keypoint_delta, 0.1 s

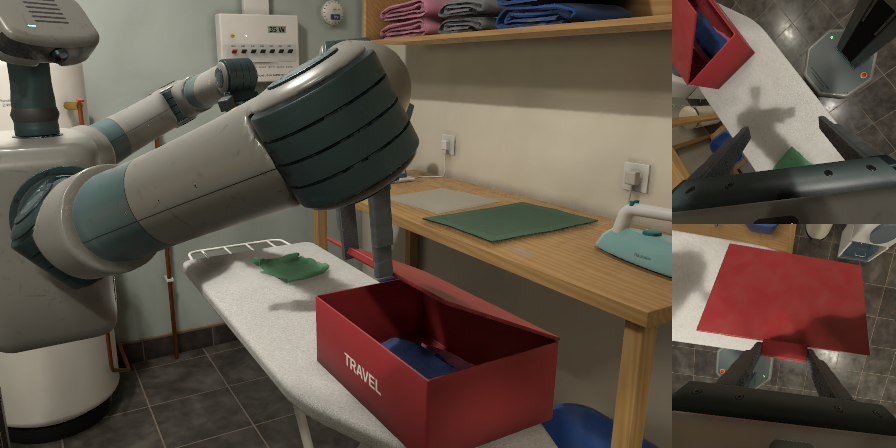R 38 260 797, 8 100 4, 46 0 -89, 80. L -156 267 1201, 18 96 -20, -98 19 4, 127. Base. Camera 1369, 0 25 97, 100 2 0

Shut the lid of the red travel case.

R493529496497500494493500502 L500500500 B500500500
